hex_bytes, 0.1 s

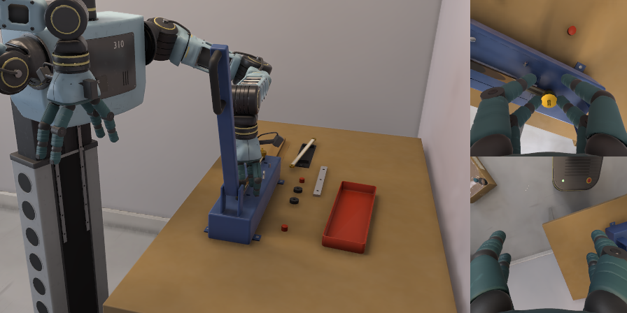R -270 336 854, 0 100 0, 57 0 82, 112, tips 19 -66 131, 19 66 131, -19 66 131, -19 -66 131. L 44 540 1114, 6 100 1, 17 -1 -98, 32, tips 19 24 131, 19 -24 131, -19 -17 132, -19 19 133. Base. Camera 640, 1 38 92, 100 -3 0

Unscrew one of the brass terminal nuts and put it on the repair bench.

8008008008008008000008008008008008008008008008008008008007F97CA80382B7FD545B5B800800800800800800800800800800800800800800800
